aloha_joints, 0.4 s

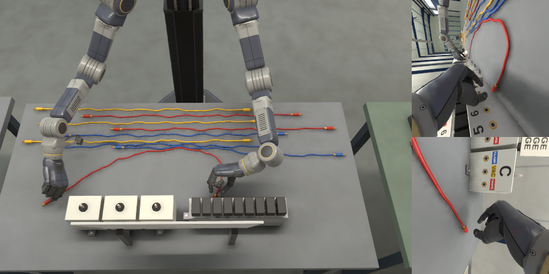R joints 44 42 -34 62 36 -40 -75, 680 -447 52, 49 -55 -68, 77 63 4, 7, tips 15 31 124, 15 63 125, 6 43 74, -10 40 66, -22 39 60. L joints 16 53 -21 38 75 -80 -144, 670 122 51, 64 -37 -68, 47 88 -3, 7, tips 15 -31 125, 16 -62 125, 6 -43 75, -10 -40 66, -21 -39 60. Torso joints 608. Base. Camera 1076 81 1202, -47 1 -88, 1 100 0
[0.287, 0.933, -0.374, 0.664, 1.314, -1.389, -2.508, 0.07, 0.015, -0.031, 0.125, 0.016, -0.062, 0.125, 0.006, -0.043, 0.075, -0.010, -0.040, 0.066, -0.021, -0.039, 0.060, 0.766, 0.724, -0.588, 1.080, 0.627, -0.697, -1.313, 0.07, 0.015, 0.031, 0.124, 0.015, 0.063, 0.125, 0.006, 0.043, 0.074, -0.010, 0.040, 0.066, -0.022, 0.039, 0.060, 0.608, 0.000, 0.000, 0.000]

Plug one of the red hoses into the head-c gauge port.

[0.270, 0.948, -0.367, 0.596, 1.321, -1.375, -2.546, 0.07, 0.015, -0.032, 0.125, 0.015, -0.062, 0.125, 0.006, -0.043, 0.075, -0.010, -0.040, 0.066, -0.021, -0.039, 0.059, 0.773, 0.720, -0.590, 1.047, 0.660, -0.669, -1.356, 0.07, 0.015, 0.032, 0.124, 0.015, 0.062, 0.126, 0.006, 0.044, 0.075, -0.010, 0.040, 0.066, -0.021, 0.039, 0.060, 0.607, 0.000, 0.000, 0.000]
